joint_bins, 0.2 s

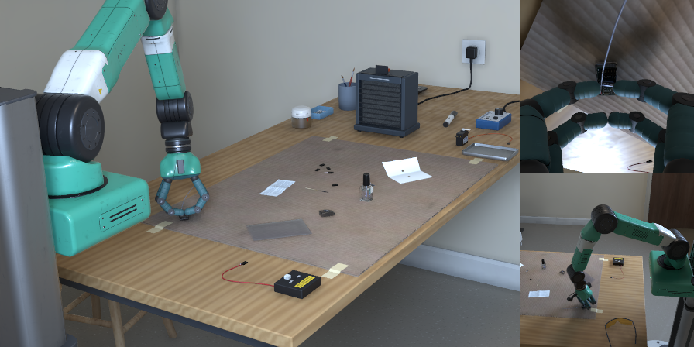R joints -17 58 103 -11 33 74, 479 103 12, -18 -17 -97, 69 -72 0, 12, tips 18 -14 131, 18 14 131, -18 8 128, -18 -8 128. Torso joints 804. Camera -916 -1122 752, 77 55 -33, 57 -82 -4

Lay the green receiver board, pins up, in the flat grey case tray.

128 129 127 128 129 128 0 128 128 128 128 128 128 128 128 128 128 128 128 128
